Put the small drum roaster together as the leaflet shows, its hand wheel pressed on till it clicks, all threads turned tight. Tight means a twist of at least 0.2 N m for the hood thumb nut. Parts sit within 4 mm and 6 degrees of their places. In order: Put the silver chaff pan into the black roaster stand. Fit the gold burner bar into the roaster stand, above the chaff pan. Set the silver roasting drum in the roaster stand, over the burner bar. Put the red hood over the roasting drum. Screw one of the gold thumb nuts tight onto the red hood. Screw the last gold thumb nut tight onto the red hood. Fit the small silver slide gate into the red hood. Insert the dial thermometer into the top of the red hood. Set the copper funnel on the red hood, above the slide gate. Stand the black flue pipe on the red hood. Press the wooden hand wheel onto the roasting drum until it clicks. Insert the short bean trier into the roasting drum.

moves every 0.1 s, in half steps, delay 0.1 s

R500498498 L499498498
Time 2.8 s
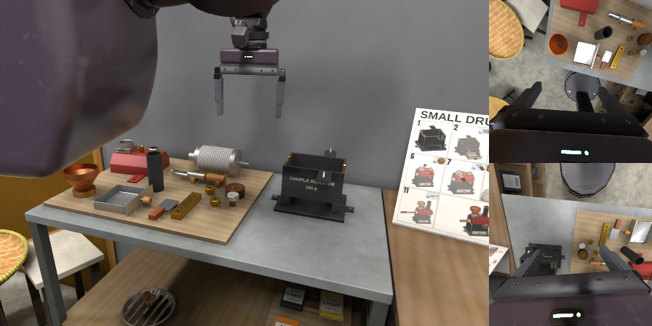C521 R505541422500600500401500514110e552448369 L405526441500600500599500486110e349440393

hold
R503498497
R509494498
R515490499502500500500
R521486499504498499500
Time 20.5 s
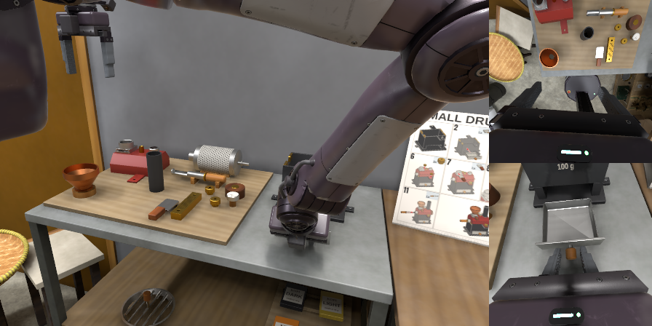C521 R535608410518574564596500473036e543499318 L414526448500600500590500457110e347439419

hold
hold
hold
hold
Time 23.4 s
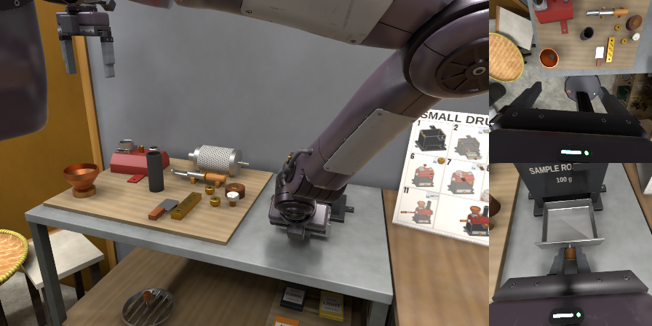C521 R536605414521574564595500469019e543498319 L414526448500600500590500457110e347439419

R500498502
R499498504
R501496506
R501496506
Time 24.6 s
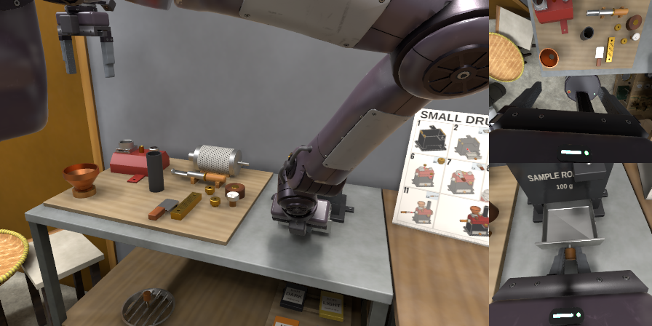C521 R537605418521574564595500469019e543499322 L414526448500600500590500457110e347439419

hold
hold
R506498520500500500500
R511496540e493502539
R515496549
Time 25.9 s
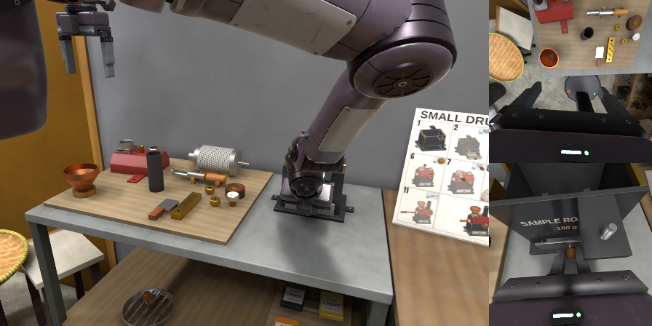C521 R544605439521574563595500469019e538502337 L414526448500600500590500457110e346439419

hold
hold
R497498497500498500513
hold
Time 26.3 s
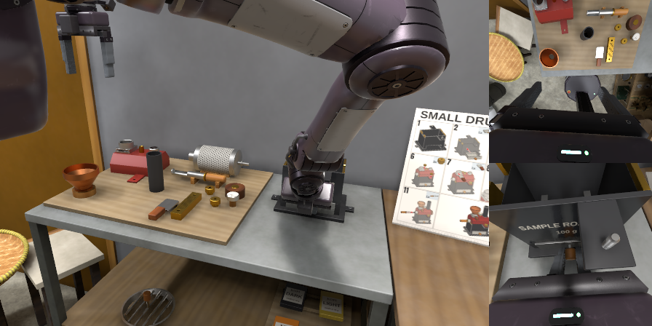C521 R545606440521574564595500469019e538503338 L414526448500600500590500457110e346439419

hold
hold
R497496493
R488482473498500500500
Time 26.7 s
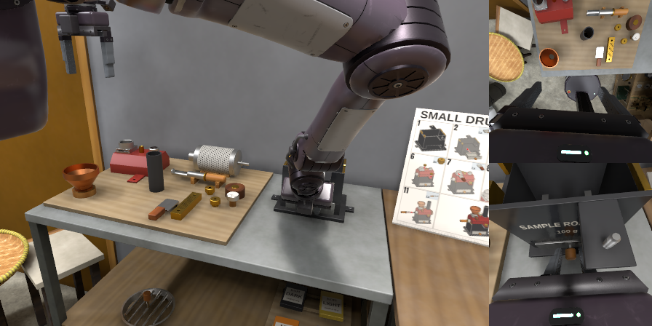C521 R544606440520574564595500470032e538502338 L414526448500600500590500457110e346439419

R469466456496500501504
R438456467487500503500
R408454489478500507500e498472528
R391458510471500510500e483476564
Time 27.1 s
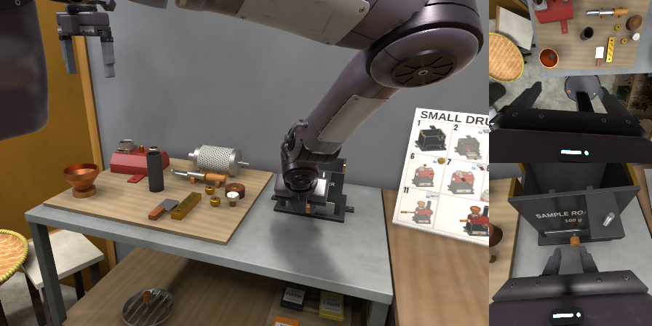C521 R537600433519578560595500470036e541498333 L414526448500600500590500457110e346439419

R383468518467500511500
R374480520465500510500
R373492518465500510500
R373500516467500511500
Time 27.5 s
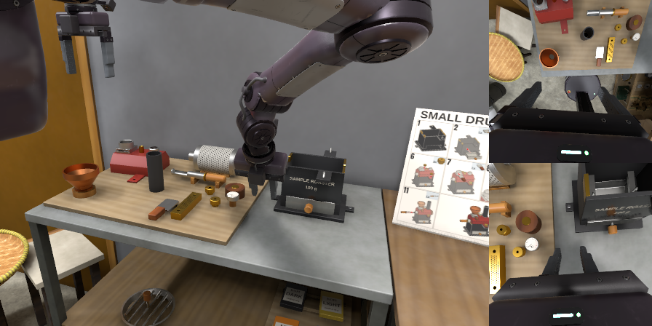C521 R512593436513591540595500470036e535495349 L414526448500600500590500457110e347439419

R373502516467500511500
R375500516467500511500
R378498515469500511500
R397498511473500508500
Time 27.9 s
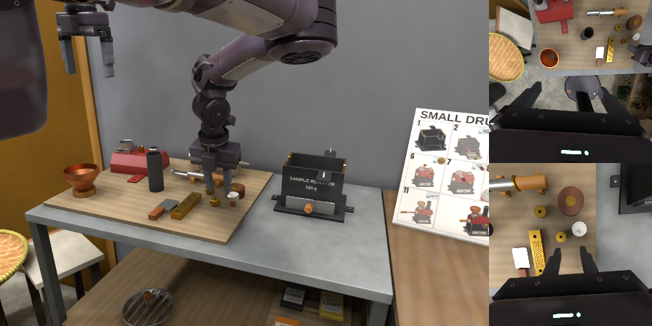C521 R484593440505599515596500470036e516498370 L414526448500600500590500457110e346439419

R424498509480500506500
R460498503489500504500
R490498498
hold
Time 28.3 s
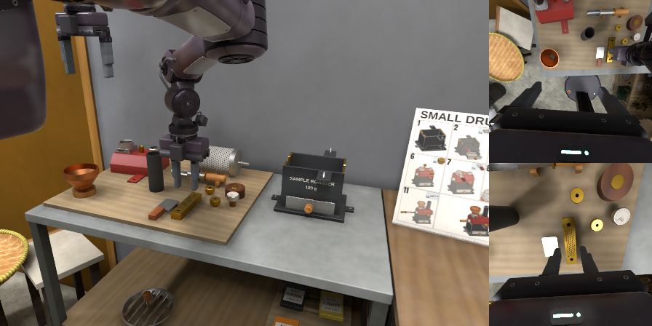C521 R467593443500600499595500470036e498499380 L413526448500600500590500457110e346439419

hold
hold
hold
hold
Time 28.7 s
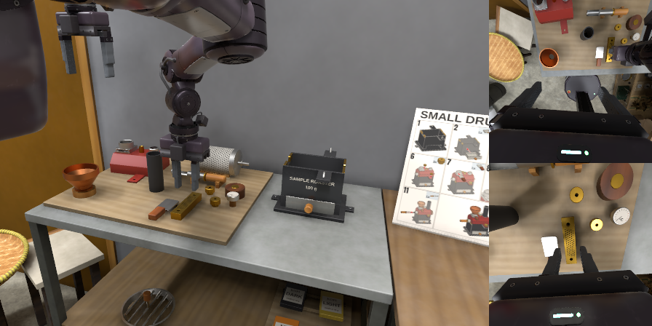C521 R467593443500600500595500470036e497499380 L414526448500600500590500457110e347439419

R501500494
hold
R503498497
hold
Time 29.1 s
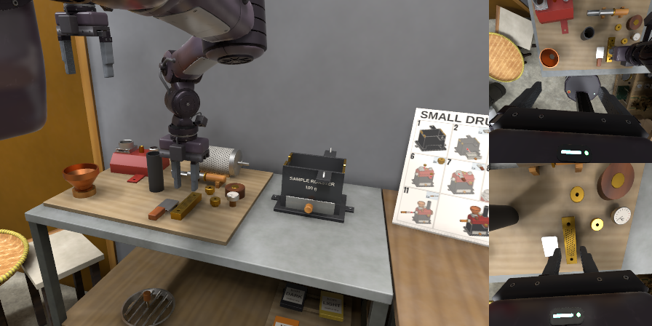C521 R467594443500600500595500470036e498499380 L414526448500600500590500457110e346439419

hold
R499520496500502500500
R499542498
R500548498502502500500
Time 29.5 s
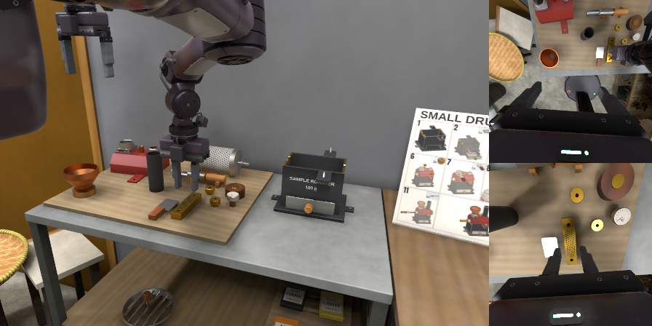C521 R467595443500600500595500470036e497500380 L414526448500600500590500457110e346439419

R502542499
R501534496
R499526494
R501512496
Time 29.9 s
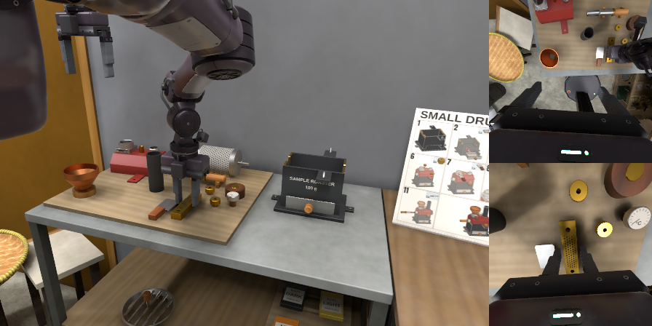C521 R467605443500600500595500469036e493505380 L414526448500600500590500457110e346439419

hold
R501498496
R501498496500500500464
hold
hold
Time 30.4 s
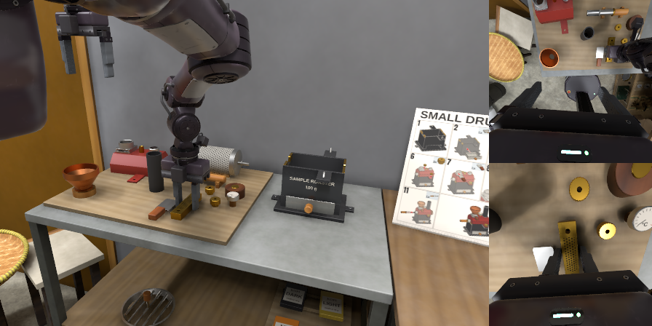C521 R467607443500600500595500469036e492506380 L414526448500600500590500457110e346439419

hold
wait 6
R501498494
hold
hold
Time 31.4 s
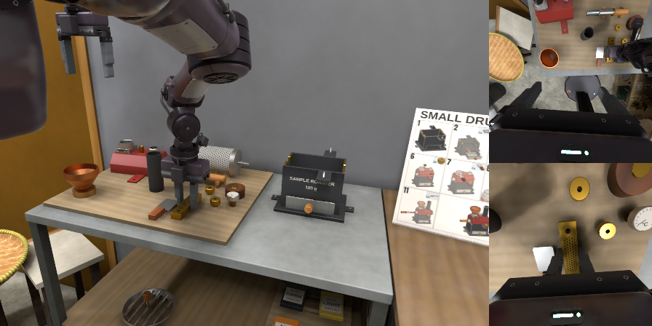C521 R467607443500600500595500469027e492506380 L414526448500600500590500457110e346439419

R509468490500502500500
R518442477500508500500
R544446451500520500500e583472470
R567466423500532500500
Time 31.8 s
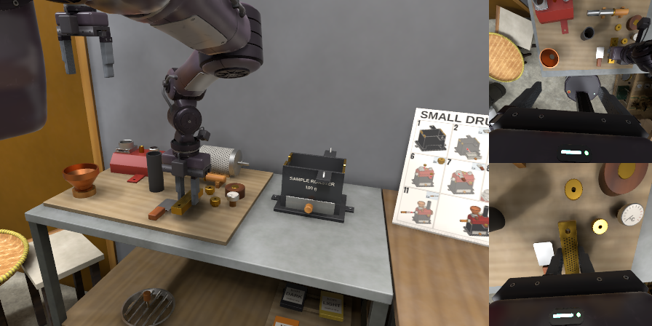C521 R469601441500600500594500466027e498503379 L414526448500600500590500457110e346439419

R581474410500538500500
R581478408500540502500
R581478408500540502500
R579476409498540500500e571472422
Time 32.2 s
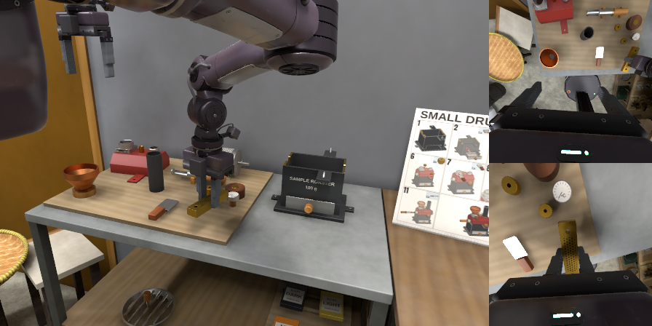C521 R485595423500600501581501442027e522501364 L414526448500600500590500457110e346439419

R578478411498540500500e564462418
R580478412500540500500
R586478413498538500500
R590476420498538500500
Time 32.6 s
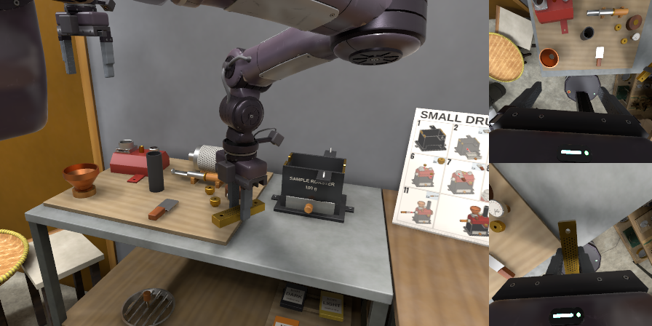C521 R503590403500600501559501419027e538495343 L414526448500600500590500457110e346439419

R593476427500540500500
R596476432500540500500
R596476432500540500500
R596474432500540500500
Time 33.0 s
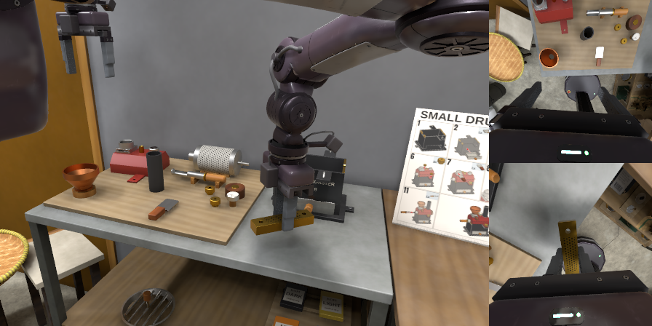C521 R524585387500600500532500405027e544491320 L414526448500600500590500457110e346439419

R596474432498538500500
R597476434498538500500
R598474439500540498500
R601474444500540498500
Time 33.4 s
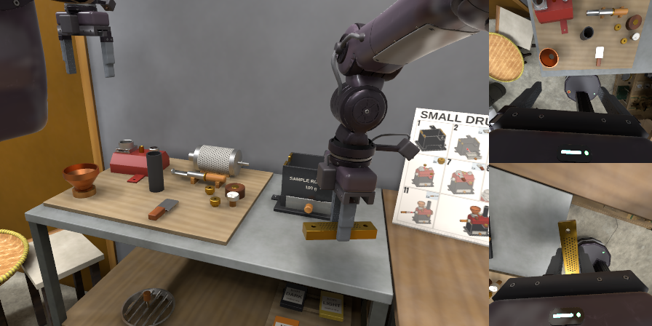C521 R547580372499600500502500400027e544487302 L414526448500600500590500457110e347439419

R605474453500540500500
R608474459500538500500
R609474462499538498500
R611474464499540498500e506494526
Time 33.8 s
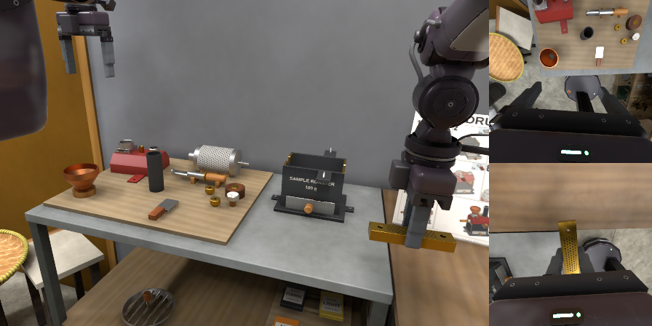C521 R571575361499600500471500404027e543485296 L414526448500600500590500457110e347439419

R609472464500540500500e505492538
R605472465500538498500
R585478469499532498500
R563482476499524498500
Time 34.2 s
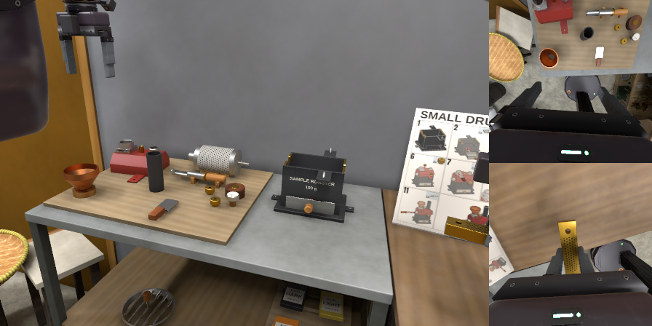C521 R596570353499600501444500417027e545484302 L414526448500600500590500457110e346439419

R534488487500512498500e505494540
hold
R496496499
hold
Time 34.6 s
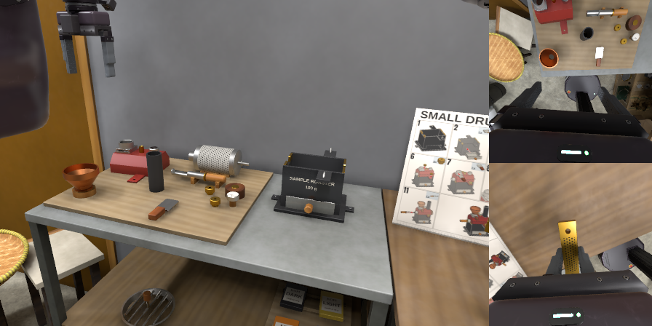C521 R605567350500600501435500424027e545483309 L414526448500600500590500457110e346439419

hold
hold
R496498501
R493498503
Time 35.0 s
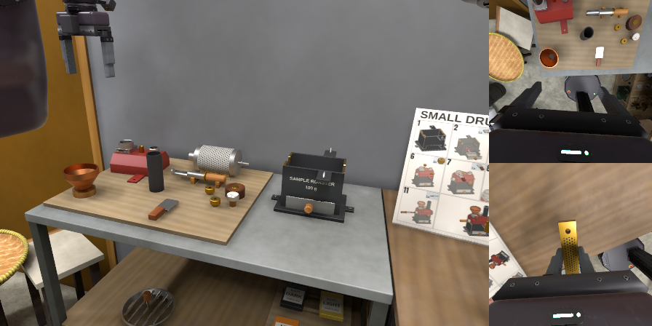C521 R605568350500600500435500424027e545483309 L414526448500600500590500457110e346439419

hold
R494496499
hold
hold
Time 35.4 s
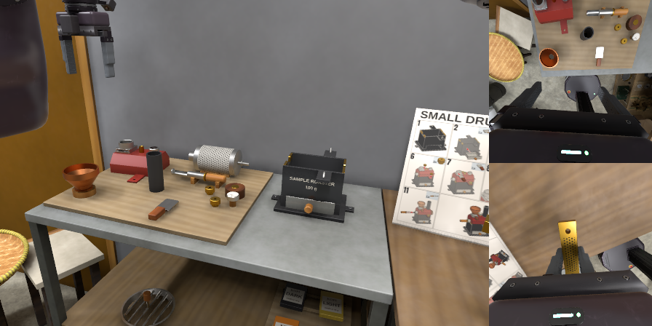C521 R605568351500600500435500424027e545483309 L414526448500600500590500457110e346439419

B501502502
B506510514
B512522532
R490492508498500500500 B517533546
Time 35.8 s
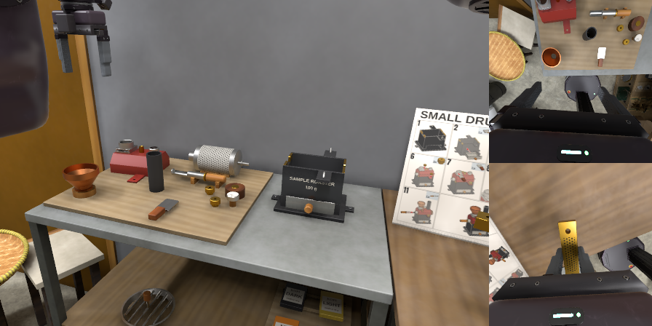C521 R603568357500600501437501422027e544483313 L410525449499600500591501459110e344439420

R485490513 B520538553
B519535550
B515526537
B507513518
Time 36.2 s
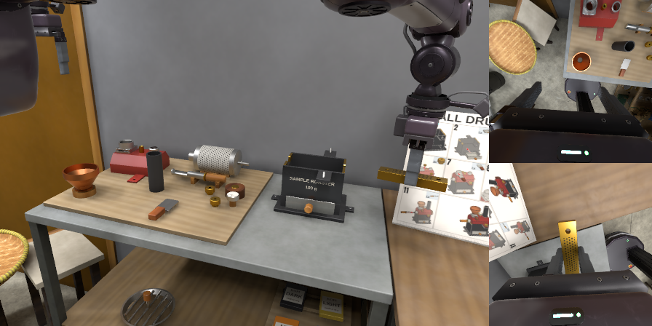C521 R581567404501600499450500413027e533483347 L376527465501600499597499474110e318439422

B505507511
B510512521
B519522539
B526530551
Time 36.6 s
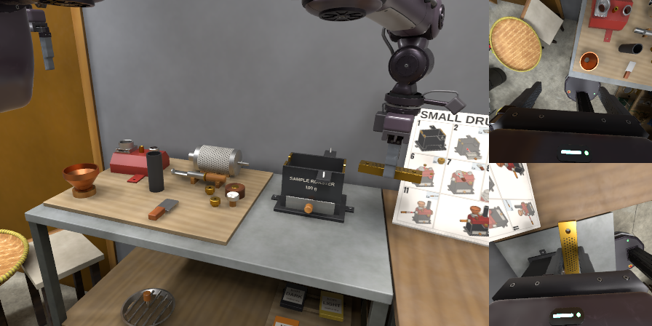C521 R577569415499600501455501411027e528483360 L369524463499600501598501480110e309438422

B528533553
B524529545
B515518528
hold
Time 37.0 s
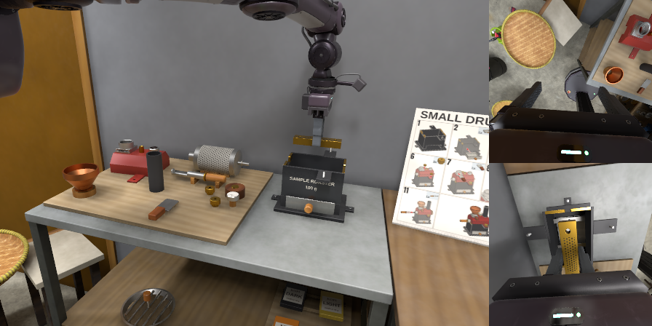C521 R547567461501600499470499405027e512483394 L334528477501600498600499495110e287439421

hold
hold
hold
hold
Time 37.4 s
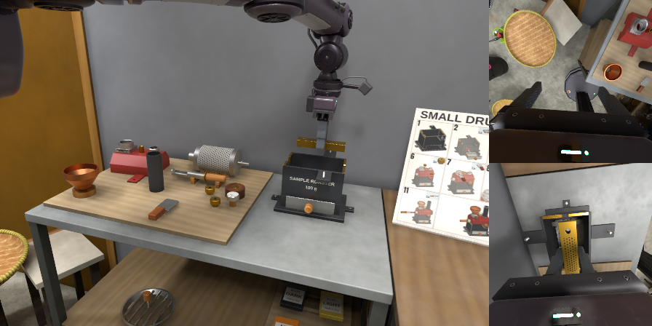C521 R552568454499600501469500405027e511483396 L339524471499600501600501494110e285438421

hold
hold
hold
hold
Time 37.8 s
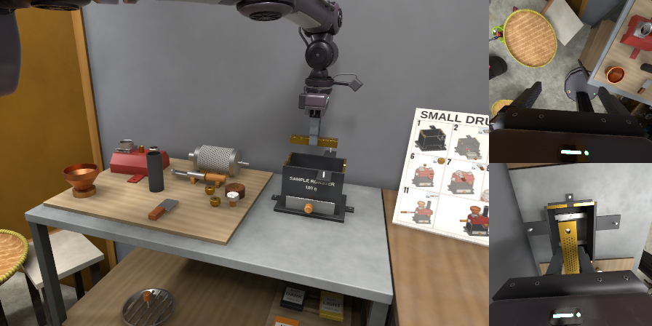C521 R548567459500600500470500405027e510483397 L335526475500600499600500496110e285439421

hold
R500464490 B500500500
R499444487500502498500e505470487
R496498489e503478495
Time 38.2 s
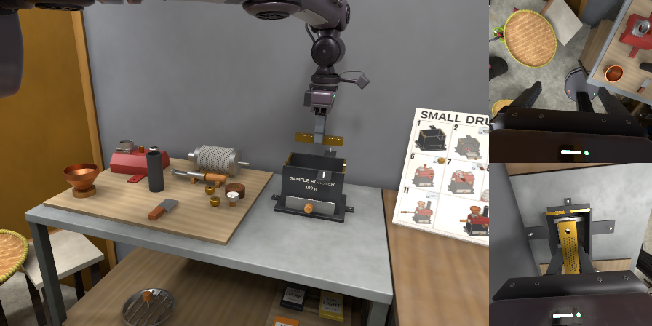C521 R551563456500600500469500405027e511483396 L337525474500600500600500495110e285439421

R498570491e496510516
R503606495e489534528 Le505500505
R505612497e483544539
R503600497
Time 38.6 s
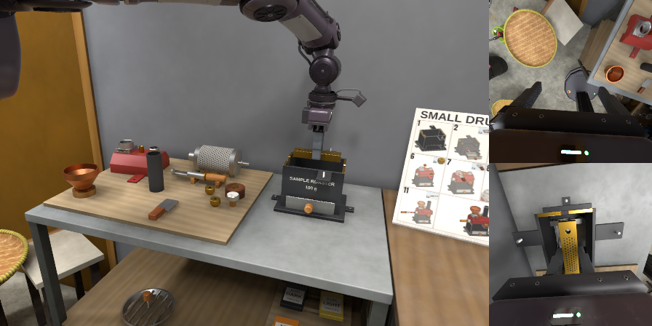C521 R550579456500600500468500405027e510483397 L336525474500600500600500495110e285439421

R499574498
R494534499
hold
hold
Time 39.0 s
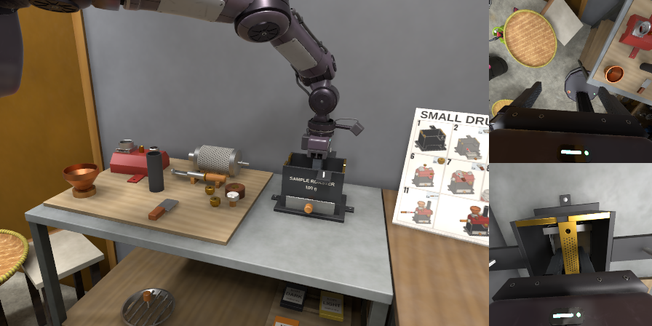C521 R551593456500600500468500405027e507491403 L336526474500600500600500495110e284439421

hold
R499498498
R494500501500500502500
R491502502
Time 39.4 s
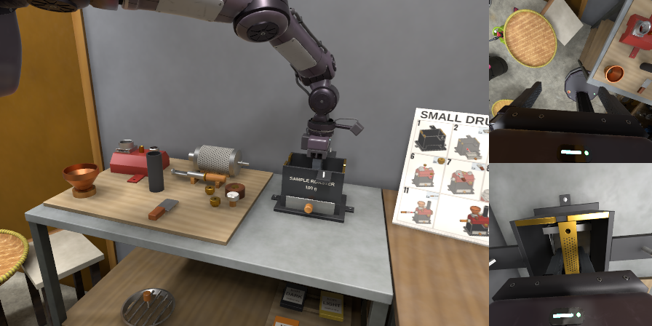C521 R551593456500600500468500405027e507491403 L336526474500600500600500495110e285439421

R491500502
hold
R497498497
R497502495
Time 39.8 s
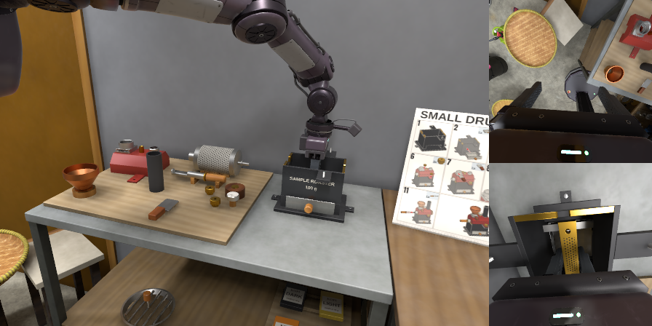C521 R550594457500600500468500405027e507492404 L336526474500600500600500495110e285439421

R497506495
R497506497
R496506499
R497506497
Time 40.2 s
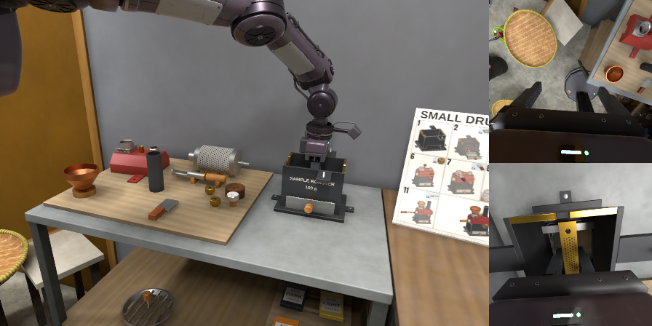C521 R550596457500600500468500405027e506493405 L336526474500600500600500495110e285439421

R497506497
R497506495
R497504495
hold
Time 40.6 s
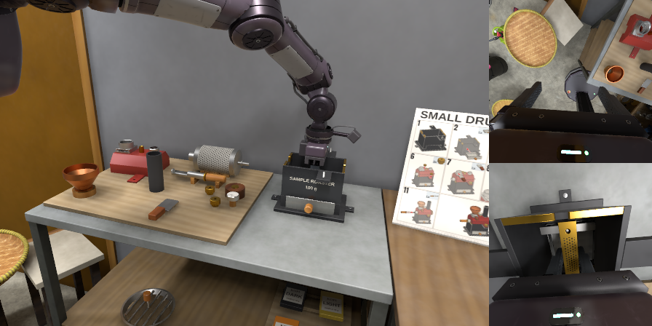C521 R550598457500600500468500405027e505494406 L336526474500600500600500495110e285439421

hold
hold
hold
R497498497500500500513
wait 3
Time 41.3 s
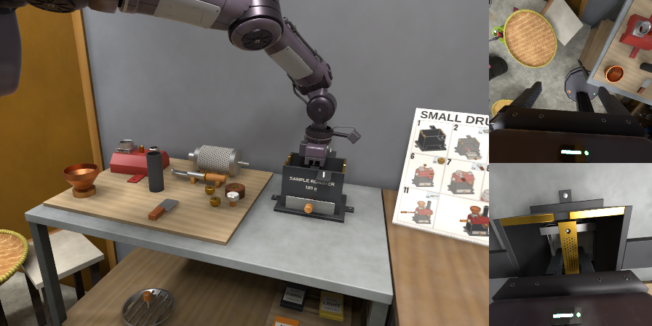C521 R550598457500600500468500405033e505494406 L336526474500600500600500495110e285439421

hold
hold
R495478497
R495446497
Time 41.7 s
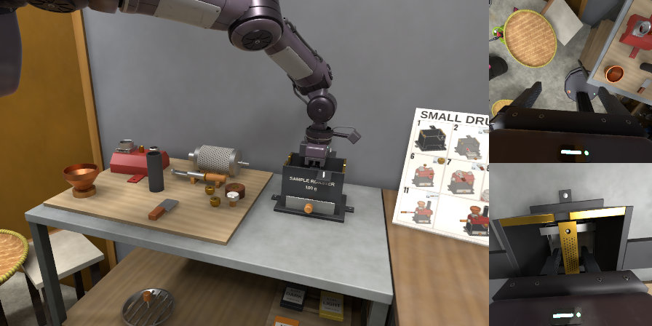C521 R550598457500600500469500405040e505495406 L336526474500600500600500495110e285439421

R497422497
R497414497
R479420510500500500540
R450434529500500500540
